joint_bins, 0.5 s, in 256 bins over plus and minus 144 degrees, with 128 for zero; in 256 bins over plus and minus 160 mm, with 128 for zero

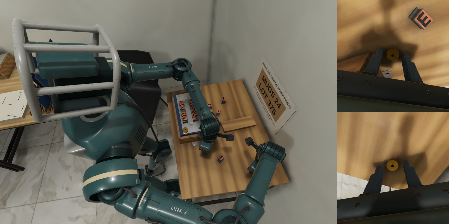R joints 87 36 -103 76 -89 75 -79, 548 -221 30, 0 0 -100, 88 48 0, 42. L joints 78 3 -95 89 78 -84 50, 387 -71 24, 0 0 -100, -61 -79 0, 42. Torso joints 377. Base. Camera 246 -364 856, 0 55 -84, 97 -22 -14

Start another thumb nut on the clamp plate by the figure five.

128 128 128 128 128 128 128 97 127 128 128 127 127 129 128 38 128 128 128 128
